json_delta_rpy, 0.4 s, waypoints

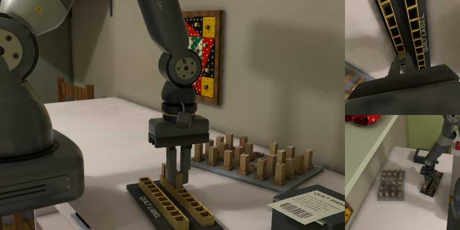R 359 -77 51, 0 1 -100, -98 19 0, 15. Base. Camera -77 -730 351, 53 82 -21, 84 -54 1

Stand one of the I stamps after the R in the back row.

{"arm": {"position": {"x": 0.2, "y": 0.3, "z": -3.1}, "grip": 0.00}, "base": {"forward": -0.2, "left": 0.1, "turn_left": 0.0}}
